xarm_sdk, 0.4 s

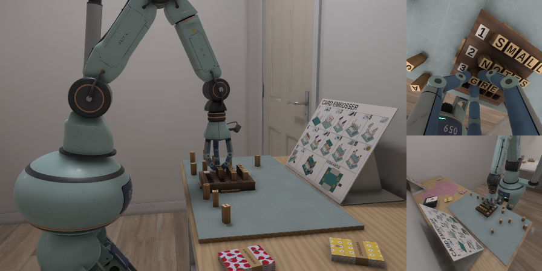R 356 35 70, 0 -2 -100, -2 -100 2, 15, tips 0 -15 146, 14 8 147, -14 8 147. Base. Camera 189 -1007 364, 11 98 -18, 99 -12 -3
arm.set_servo_cartesian([356.3, 34.7, 69.8, 178.6, -0.3, -1.2])
arm.set_gripper_position(92)
arm.move_thumb(0.0, -15.1, 146.4)
arm.move_index(13.9, 8.0, 147.1)
arm.move_middle(-13.7, 8.2, 146.8)
base.move(0.0, 0.0, 0.0)

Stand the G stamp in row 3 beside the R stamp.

arm.set_servo_cartesian([354.7, 34.8, 76.3, 178.6, -0.3, -1.2])
arm.set_gripper_position(121)
arm.move_thumb(0.0, -18.3, 146.3)
arm.move_index(16.8, 9.7, 147.2)
arm.move_middle(-17.0, 9.9, 146.8)
base.move(-0.2, 0.2, 0.0)
